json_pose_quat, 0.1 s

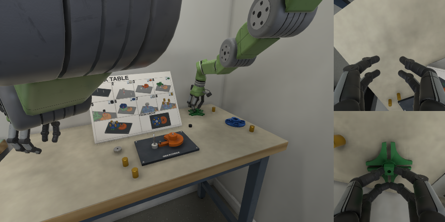R 633 -420 842, 21 3 -98, -13 99 0, 15, tips 19 -16 146, 18 16 145, -18 5 141, -18 -5 142. L 541 321 923, 0 0 -100, 74 -67 0, 43, tips 18 30 146, 18 -30 146, -18 -30 146, -18 30 146. Base. Camera -24 217 1183, 78 -51 -37, -56 -83 -3
{"right": {"position": [0.633, -0.420, 0.842], "rotation": [0.106, -0.065, 0.992, 0.007], "gripper": 0.015, "thumb": [0.019, -0.016, 0.146], "index": [0.018, 0.016, 0.145], "middle": [-0.018, 0.005, 0.141], "ring": [-0.018, -0.005, 0.142]}, "left": {"position": [0.541, 0.321, 0.923], "rotation": [0.001, 0.914, 0.405, 0.000], "gripper": 0.043, "thumb": [0.018, 0.030, 0.146], "index": [0.018, -0.030, 0.146], "middle": [-0.018, -0.030, 0.146], "ring": [-0.018, 0.030, 0.146]}, "base": [0.000, 0.000, 0.000]}

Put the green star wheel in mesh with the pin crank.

{"right": {"position": [0.634, -0.420, 0.841], "gripper": 0.000, "thumb": [0.019, 0.014, 0.129], "index": [0.018, -0.026, 0.119], "middle": [-0.018, -0.025, 0.121], "ring": [-0.018, 0.024, 0.122]}, "left": {"position": [0.542, 0.321, 0.923], "rotation": [0.000, 0.914, 0.405, -0.001], "gripper": 0.044, "index": [0.018, -0.030, 0.147], "middle": [-0.018, -0.030, 0.147], "ring": [-0.018, 0.030, 0.147]}}
